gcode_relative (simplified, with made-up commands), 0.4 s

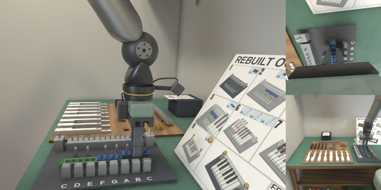R 85 -435 41, 0 0 -100, -100 2 0, 14. Base. Camera -345 -347 262, 95 -22 -21, -21 -98 4

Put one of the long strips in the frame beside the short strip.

G91 G1 X0.0 Y-0.1 Z-6.2 A0.0 B0.0 C0.0 S12.5
